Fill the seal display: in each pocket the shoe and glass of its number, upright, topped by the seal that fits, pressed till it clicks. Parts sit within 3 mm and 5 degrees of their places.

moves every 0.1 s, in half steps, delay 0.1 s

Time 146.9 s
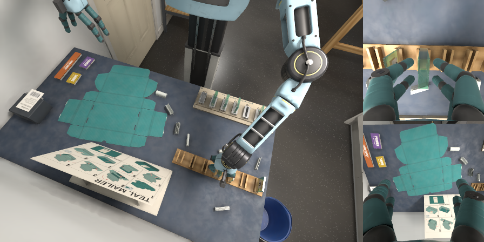C564 R423607388500600500594500465112t519434631i519566631m481566631r481434631e405565462 L548690286500600500406500533031t519524631i519476631m481476631r481524631e589594337

Lt500496500i500506500m500506500r500495500
Lt500496500i500506500m500505500r500495500
Lt500496500i500506500m500505500r500495500
Lt500496500i500506500m500506500r500495500
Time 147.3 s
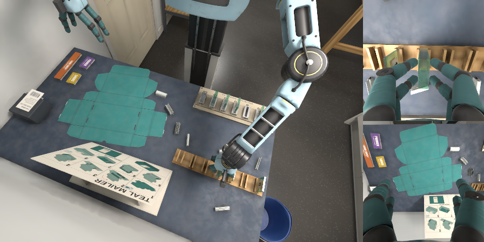C564 R423607388500600500594500465112t519434631i519566631m481566631r481434631e405565462 L548690286500600500406500533019t519518631i519483631m481483631r481518631e589594337

Lt500501500i500502499m500501499r500499500
Lt500494498i500512495m500511495r500489496
Lt500486494i500522489m500522489r500479490
L501496502t500481491i500528484m500528485r500472485
L501476502t500482492m500527486
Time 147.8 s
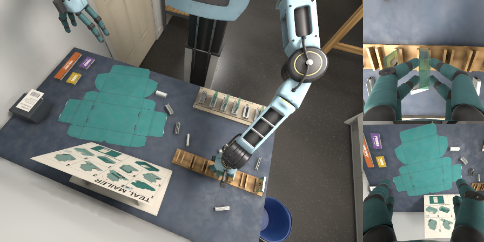C564 R423607388500600500594500465112t519434631i519566631m481566631r481434631e405565462 L548690286500600500406500533013t519516630i519487631m481486630r481515631e589594337

L502454503i500527485
L501442513e531460489
L500442528e540460493
L494458559e542468497
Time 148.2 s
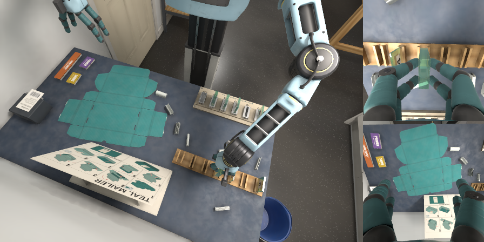C564 R423607388500600500594500465112t519434631i519566631m481566631r481434631e405565462 L548684287500600499406500533013t519516630i519487631m481486630r481515630e593590336

L490474587
L487488614502500499500
L485494631
L485496638
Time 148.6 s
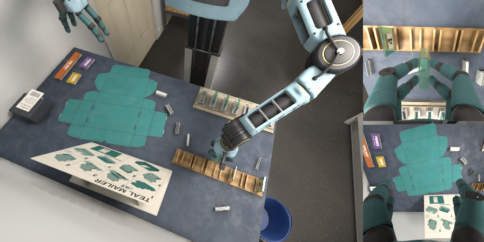C564 R423607388500600500594500465112t519434631i519566631m481566631r481434631e405565462 L546679301500600499406500533013t519516630i519487631m481486630r481515630e602585337

L482498642503502501500
L482498642
L482498642
L484496641
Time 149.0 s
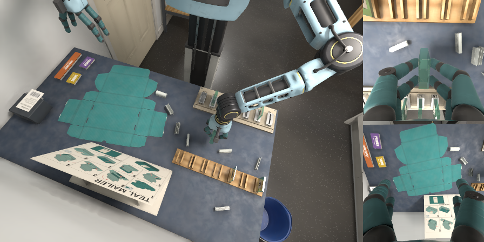C564 R423607388500600500594500465112t519434631i519566631m481566631r481434631e405565462 L543679325500600499406500534013t519516630i519487631m481486630r481515630e608585339

L484496641e495516503
L484496641e487520501
L484496641e477526500
L484496641
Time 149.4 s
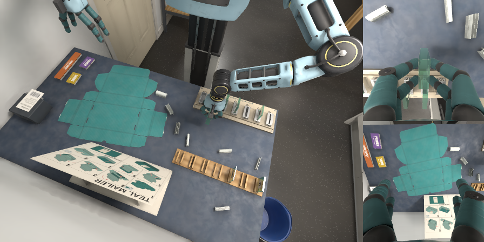C564 R423607388500600500594500465112t519434631i519566631m481566631r481434631e404565462 L540678349500600499406500534013t519516630i519487631m481486630r481515630e608587340

L485496638
L484498629
L487502614500502500500
L491512586
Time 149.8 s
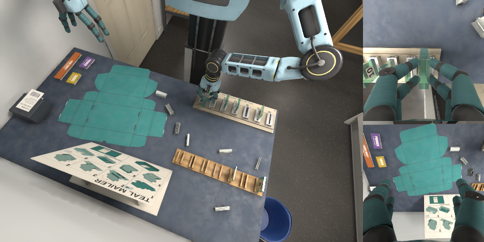C564 R423607388500600500594500465112t519434631i519566631m481566631r481434631e405565462 L537678372500600500406500534013t519516630i519487631m481486630r481515630e602595340

L495520556
L500518528503500501500
hold
hold
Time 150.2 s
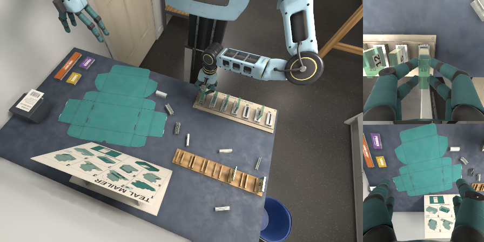C564 R422607388500600500594500465112t519434631i519566631m481566631r481434631e404565461 L536681381500600500406500535013t519516630i519487631m481486630r481515630e597601342

L503500501
hold
hold
L500504500503500498500
L499508498507498496500
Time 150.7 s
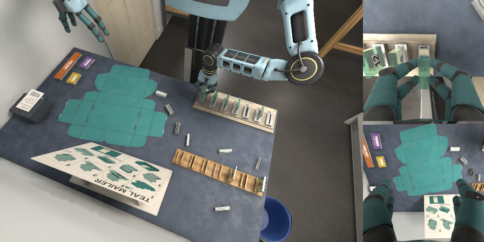C564 R422607388500600500594500465112t519434631i519566631m481566631r481434631e404565461 L536682381500600500406500535013t519516630i519487631m481486630r481515630e597601342

L500512496507498496500
L501512497505500497500
L502508496
L501506497500500500500
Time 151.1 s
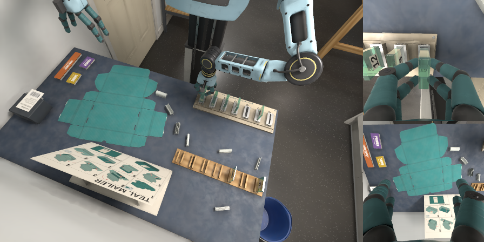C564 R422607388500600500594500465112t519434631i519566631m481566631r481434631e404565461 L536684381502600504406501534013t519516630i519487631m481486630r481515630e596602342

L503508501495500503500
L503512505490500503500
L504518507490500503500
L504522507
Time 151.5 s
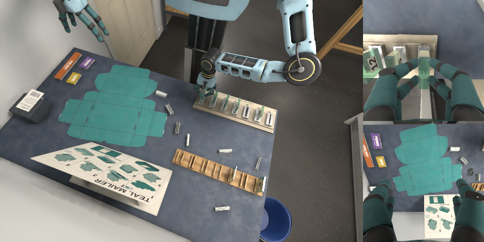C564 R422607388500600500594500465112t519434631i519566631m481566631r481434631e404565462 L536685381502600502406501535013t519516630i519487631m481486630r481515630e596602343

L503518505
hold
hold
hold
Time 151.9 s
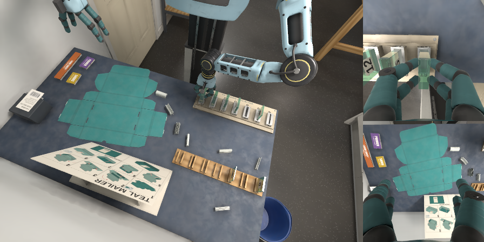C564 R422607388500600500594500465112t519434631i519566631m481566631r481434631e404565461 L536688381501600499406501534013t519516630i519487631m481486630r481515630e595604344

L503502501t500491497i500515494m500514494r500486494
Lt500501500i500501500m500499500r500500501
Lt500502500i500498500m500498500r500502500
Lt500504500i500496500m500496500r500504500
Lt500506500i500492499m500493500r500506499
Lt500506501i500491500r500506500
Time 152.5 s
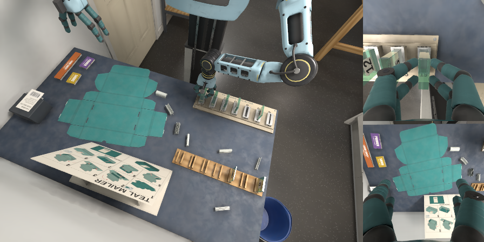C564 R422607389500600500594500465112t519434631i519566631m481566631r481434631e404565461 L536689381501600500406501534019t519519630i519483631m481483631r481518631e595604344

Lt500503501i500494500r500504500
Li500498500
L503488501
L503468501
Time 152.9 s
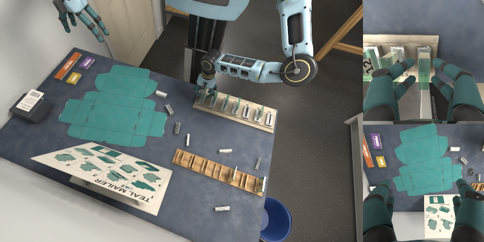C564 R422607388500600500594500465112t519434631i519566631m481566631r481434631e404565461 L536689381501600500406501534030t519523631i519477631m481477631r481523631e595604344

L502452496t500495500i500505500m500504500r500496500e507474484
L504448486501500502500
L505458465t500495500m500504500
L507474436t500498499i500503499
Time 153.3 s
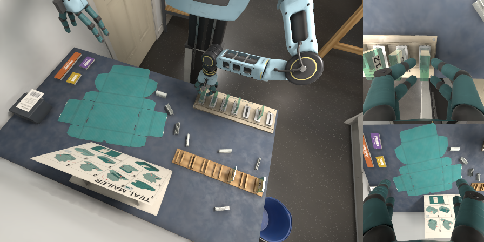C564 R422607388500600500594500465112t519434631i519566631m481566631r481434631e404565461 L536681380500600500406500534022t519519631i519481631m481480631r481520631e596601342

L512488408t500493498i500511497m500511497r500489497
L513496386t500498499i500503499m500503499r500497499
L514496376t500494498i500509497m500509497r500491497
L514498372t500503502i500496502m500496502r500504502
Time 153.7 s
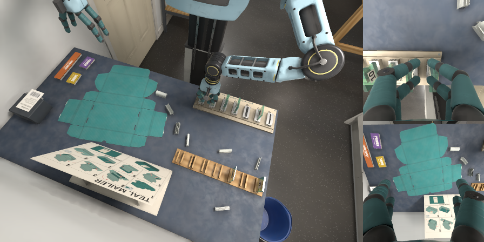C564 R422607388500600500594500465112t519434631i519566631m481566631r481434631e405565462 L538679364500600500406500535011t519514630i519487629m481486629r481514629e602594340

L513498370t500504502i500495502r500504502
L513498370
L513496370498498501500
L514496372e495480491
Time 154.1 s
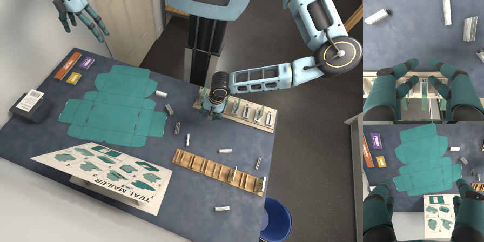C564 R423607388500600500594500465112t519434631i519566631m481566631r481434631e404565462 L540679341500600501406500535018t519518631i519483631m481483631r481517631e607588339

L513496370e490482490
L516498371e481486488
L514498372
L514498372
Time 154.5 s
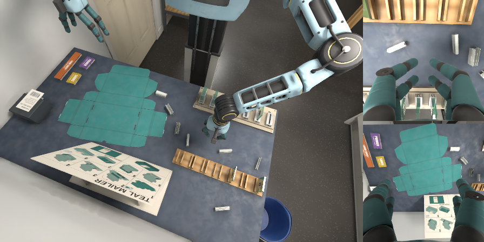C564 R423607388500600500594500465112t519434631i519566631m481566631r481434631e405565462 L542678319500600501406500534019t519518631i519483631m481483631r481517631e606585338

L512496373
L513496377
L511496395
L511498418
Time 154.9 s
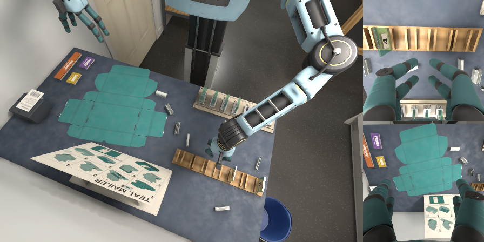C564 R423607388500600500594500465112t519434631i519566631m481566631r481434631e405565462 L544678297500600501406499534019t519518631i519483631m481483631r481517631e599585336

L507498448
hold
hold
L501500502
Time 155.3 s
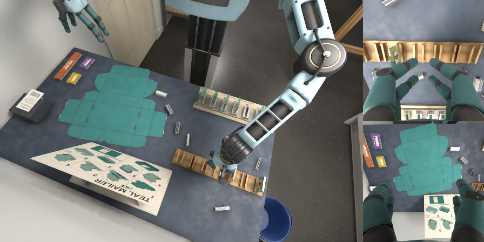C564 R422607388500600500594500465112t519434631i519566631m481566631r481434631e405565462 L545678288500600501406500534019t519518631i519483631m481483631r481517631e594587335

hold
hold
B500504500
B500516500
B500531500
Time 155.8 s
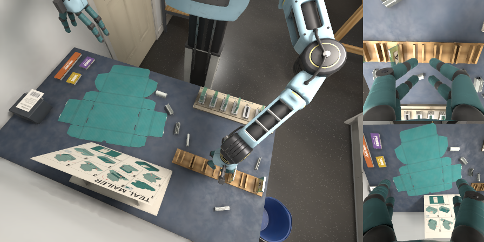C564 R423607388500600500594500465112t519434631i519566631m481566631r481434631e405565462 L545678288500600500406500534019t519518631i519483631m481483631r481517631e594587335

B500541500
B500542500
B500533500
B500517500
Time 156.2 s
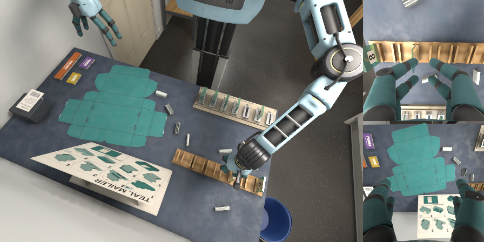C564 R440606382500600500594501465112t519434631i519566631m481566631r481434631e421565455 L562679281499600500406499534019t519518631i519483631m481483631r481517631e611587329

hold
hold
hold
hold
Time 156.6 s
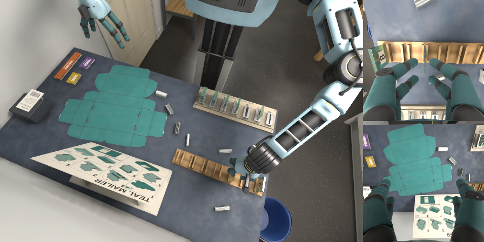C564 R440607382500600500594500465112t519434631i519566631m481566631r481434631e423565456 L562678281500600500406500534019t519518631i519483631m481483631r481517631e611587328

hold
hold
hold
hold
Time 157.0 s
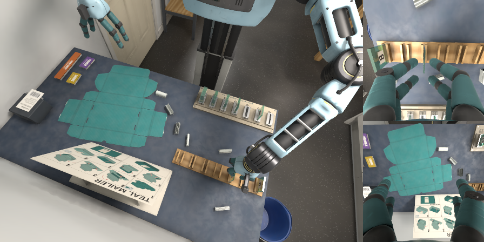C564 R441607381500600500594500465112t519434631i519566631m481566631r481434631e422565455 L563678281500600500406500534019t519518631i519483631m481483631r481517631e612587328

hold
hold
hold
hold
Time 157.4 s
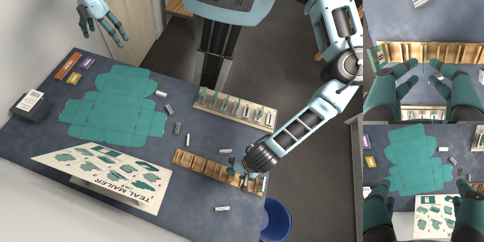C564 R440607382500600500594500465112t519434631i519566631m481566631r481434631e422565455 L562678281500600500406500534019t519518631i519483631m481483631r481517631e611587328

L504506500
L503510501
L501510502
hold
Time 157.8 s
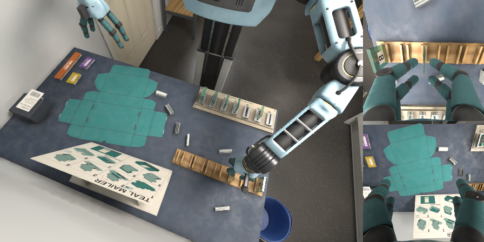C564 R441607382500600500594500465112t519434631i519566631m481566631r481434631e422565455 L563679281500600500406500534019t519518631i519483631m481483631r481517631e611587328

hold
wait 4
L503498501
hold
hold
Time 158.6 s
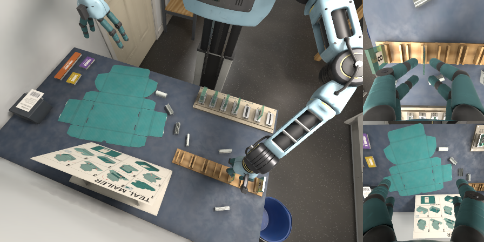C564 R440607382500600500594500465112t519434631i519566631m481566631r481434631e422565455 L563680281500600500406500534019t519518631i519483631m481483631r481517631e611588328

L501510502
L501522502
L498538501
L498546501
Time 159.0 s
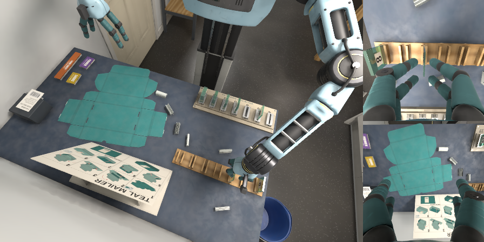C564 R440607382500600500594500465112t519434631i519566631m481566631r481434631e422565455 L563682281500600500406500534019t519518631i519483631m481483631r481517631e610588328

L498544501
L501536502
L503520501
hold
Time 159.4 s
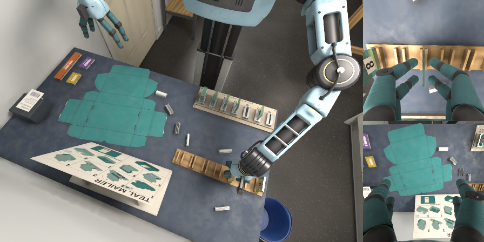C564 R440607382500600500594500465112t519434631i519566631m481566631r481434631e422565455 L562689281500600501406500534019t519518631i519483631m481483631r481517631e605593329

hold
Lt500494500i500505500m500506500r500495500
hold
Lt500494500i500505500m500506500
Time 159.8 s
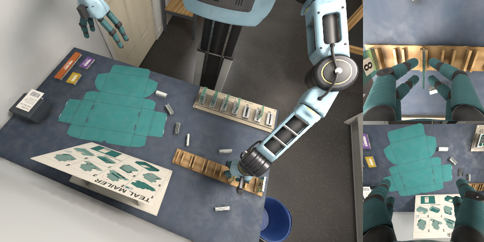C564 R440607382500600500594500465112t519434631i519566631m481566631r481434631e422565455 L562690281500600500406500534014t519515632i519484631m481485631r481515631e605594330

Lt500494500i500505500m500506500r500495500
Lt500494500i500505500m500506500r500495500
Lt500494500i500505500m500506500
L502496503t500499499i500505500m500501499r500495500
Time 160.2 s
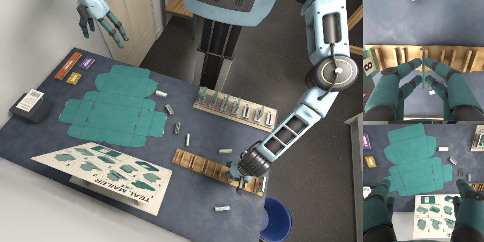C564 R440607382500600500594500465112t519434631i519566631m481566631r481434631e422565455 L562690281500600500406500534002t519508632i519490631m481491632r481510631e605594330

L502478503i500501500r500498500
L504458502t500491496i500511495m500513494r500490496
L507444508t500483492i500520489m500524488r500481489
L515444519t500479489i500527483m500530482r500474483
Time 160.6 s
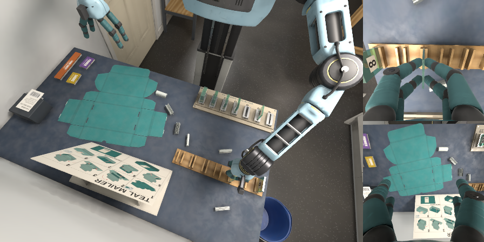C564 R440607382500600500594500465112t519434631i519566631m481566631r481434631e422565455 L562686281500600500406500534000t519507631i519492631m481492631r481508631e607592329

L533460541r500474483
L551476561i500527483
L569490580
L580494595
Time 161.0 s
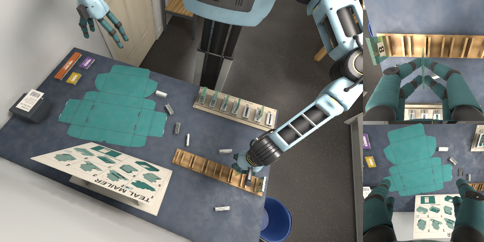C564 R440607382500600500594500465112t519434631i519566631m481566631r481434631e422565455 L568679288500600499406500534000t519506631i519492631m481493631r481507631e618586330

L587496603
L587498607
L586500605502502499500
L586500605
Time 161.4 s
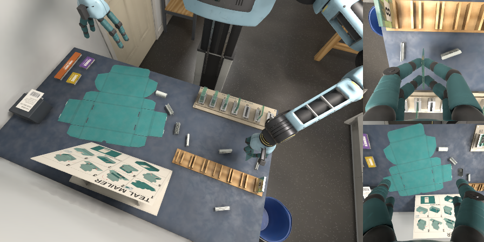C564 R441607382500600500594500465112t519434631i519566631m481566631r481434631e422565455 L582678304500600499406500534000t519506631i519492631m481493631r481507631e636582337

L586498605
L588498604
L586498605
L588498604
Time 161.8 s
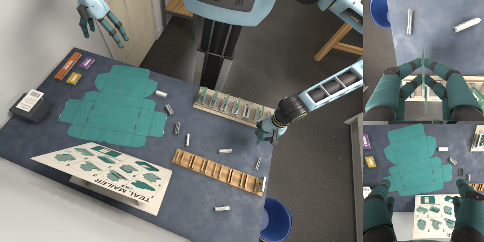C564 R441607382500600500594500465112t519434631i519566631m481566631r481434631e422565455 L597678322500600499406500535000t519506631i519492631m481493631r481507631e650578349

L586498605
L585498604
L577500594
L567504581e527466575
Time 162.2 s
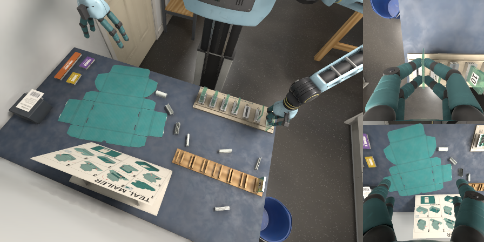C564 R441607382500600500594500465112t519434631i519566631m481566631r481434631e422565455 L612678339500600499406500535000t519506631i519492631m481493631r481507631e661572365

L548514560e513482548
L530522540t500482490i500528482m500527483r500474483
L515518519
L507510508
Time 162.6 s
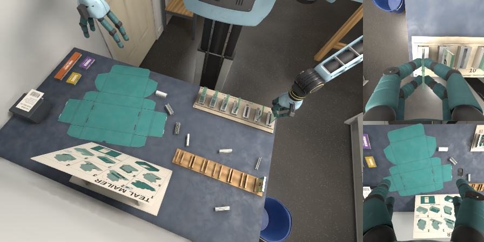C564 R441607382500600500594500465112t519434631i519566631m481566631r481434631e422565455 L620680349500600499406500535000t519506631i519492631m481493631r481507631e665568374

hold
hold
hold
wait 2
L498500501
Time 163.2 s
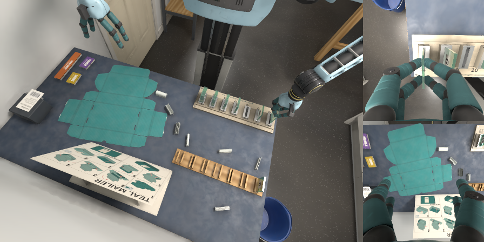C564 R441607382500600500594500465112t519434631i519566631m481566631r481434631e422565455 L620681350500600500406500535000t519506631i519492631m481493631r481507631e665569374

hold
hold
hold
L499506503503502498500
L498512501507502496500
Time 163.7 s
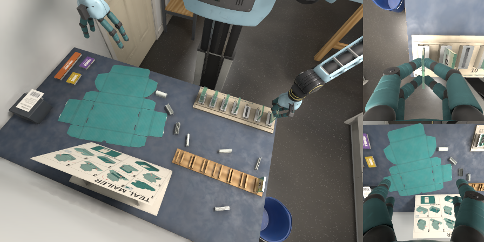C564 R441607382500600500594500465112t519434631i519566631m481566631r481434631e422565455 L620681350500600500406500535000t519506631i519492631m481493631r481507631e664569373

L497516499509502495500
L499514498
L498510497
L501506497
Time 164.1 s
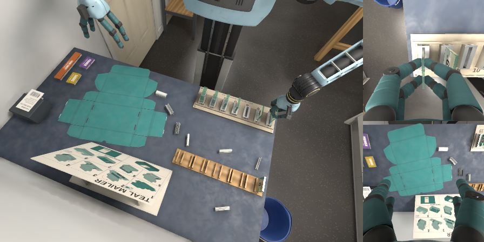C564 R441607382500600500594500465112t519434631i519566631m481566631r481434631e422565455 L620684349503600504407501536000t519506631i519492631m481493631r481507631e663571369

L501508502495500503500
L502512508491500505500
L502520508491500505500t500483491i500528481m500527484
L501524506
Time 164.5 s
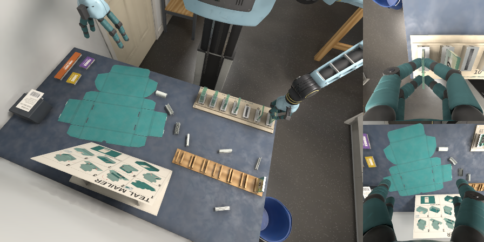C564 R441607382500600500594500465112t519434631i519566631m481566631r481434631e422565455 L620685349502600502407501536000t519506631i519492631m481493631r481507630e663571369

L500518504
hold
hold
hold
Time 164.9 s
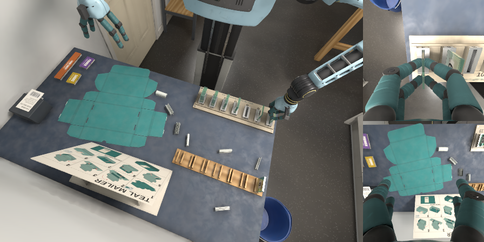C564 R440607382500600500594500465112t519434631i519566631m481566631r481434631e422565455 L620688350500600500407500536000t519506631i519493631m481493631r481507630e662572368

hold
Lt500491496i500515492m500514493r500486493
Lt499500500i500500501m500499500r500499500
Lt500502500i500498500m500498500r500502500
Lt500504500i500496500m500496500r500504500
Lt500508500i500493500m500493500r500508500
Lt500508500i500493500m500493500r500508500
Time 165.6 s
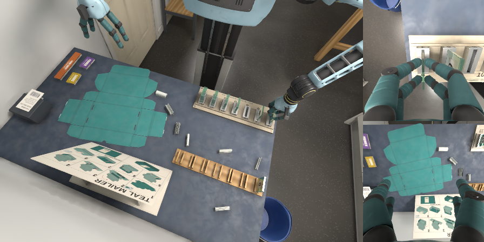C564 R440607382500600500594500465112t519434631i519566631m481566631r481434631e422565455 L620688350500600500407500536004t519510631i519489631m481490631r481510631e662572367

Lt500505500i500496500m500496500r500504500
Li500499500
L501488502
L501468502
